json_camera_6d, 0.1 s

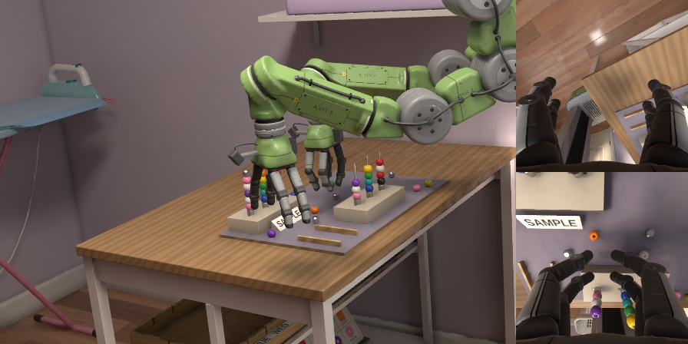R 166 26 2052, 12 96 27, 54 -29 79, 25, tips 19 -20 147, 18 21 147, -18 20 146, -18 -20 147. L 41 73 1661, 11 96 27, -43 -20 88, 126, tips 18 74 147, 18 -74 147, -18 -74 147, -18 74 147. Base. Camera 676, -11 -96 -27
{"right": {"position": [0.166, 0.026, 2.052], "rotation": [-0.830, -0.046, 0.556, 0.544, -0.290, 0.787], "gripper": 0.025, "thumb": [0.019, -0.020, 0.147], "index": [0.018, 0.021, 0.147], "middle": [-0.018, 0.020, 0.146], "ring": [-0.018, -0.020, 0.147]}, "left": {"position": [0.041, 0.073, 1.661], "rotation": [-0.896, 0.214, -0.390, -0.431, -0.198, 0.880], "gripper": 0.126, "thumb": [0.018, 0.074, 0.147], "index": [0.018, -0.074, 0.147], "middle": [-0.018, -0.074, 0.147], "ring": [-0.018, 0.074, 0.147]}, "base": [0.000, 0.000, 0.000]}

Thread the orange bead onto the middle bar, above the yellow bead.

{"right": {"position": [0.151, 0.059, 2.058], "rotation": [-0.853, -0.051, 0.520, 0.511, -0.287, 0.810], "gripper": 0.024, "thumb": [0.019, -0.020, 0.147], "index": [0.018, 0.021, 0.146], "middle": [-0.018, 0.020, 0.146], "ring": [-0.018, -0.020, 0.147]}, "left": {"position": [0.041, 0.073, 1.661], "rotation": [-0.896, 0.214, -0.390, -0.431, -0.199, 0.880], "gripper": 0.126, "thumb": [0.018, 0.074, 0.147], "index": [0.018, -0.074, 0.147], "middle": [-0.018, -0.074, 0.147], "ring": [-0.018, 0.074, 0.147]}, "base": [0.000, 0.000, 0.000]}
